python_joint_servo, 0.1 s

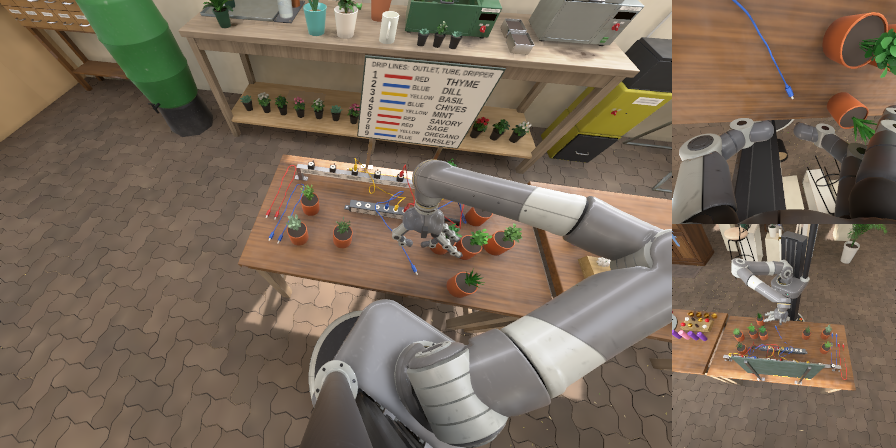R joints 34 70 86 125 144 -107 7, 401 148 162, -11 -23 -97, 43 -89 16, 24, tips 0 -25 158, 30 125 157, 0 22 160, -30 122 159. Torso joints 747. Base. Head 35 61. Camera -6 194 858, 40 28 -87, 57 -82 0
arm.servo_j([0.592, 1.224, 1.493, 2.186, 2.520, -1.874, 0.123])
arm.gripper.move(0.024)
arm.move_thumb(0.000, -0.025, 0.158)
arm.move_index(0.030, 0.125, 0.157)
arm.move_middle(0.000, 0.022, 0.160)
arm.move_ring(-0.030, 0.122, 0.159)
torso.move(0.747)
base.move(0.000, 0.000, 0.000)
head.move(0.612, 1.061)

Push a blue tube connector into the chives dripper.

arm.servo_j([0.554, 1.231, 1.403, 2.110, 2.633, -1.949, 0.062])
arm.move_ring(-0.030, 0.126, 0.156)
